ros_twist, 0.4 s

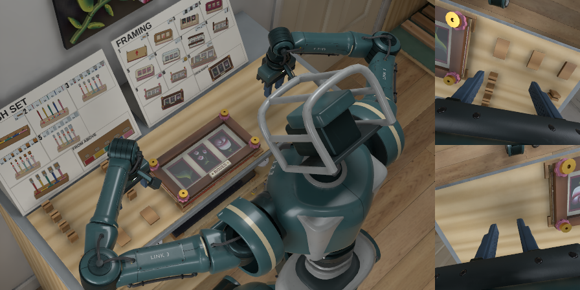R 397 -247 130, -1 0 -100, 1 100 0, 34. L 395 286 129, 1 -1 -100, -8 100 -1, 81. Base. Camera -326 693 1588, 39 -39 -83, -67 -74 3

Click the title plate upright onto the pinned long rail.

right_twist: {linear: {x: 0.000, y: 0.000, z: 0.000}, angular: {x: 0.00, y: 0.00, z: 0.00}}
right_gripper: {position: 0.034}
left_twist: {linear: {x: 0.003, y: 0.012, z: 0.001}, angular: {x: 0.02, y: 0.00, z: -0.13}}
left_gripper: {position: 0.081}
cmd_vel: {linear: {x: 0.000, y: 0.000}, angular: {z: 0.000}}
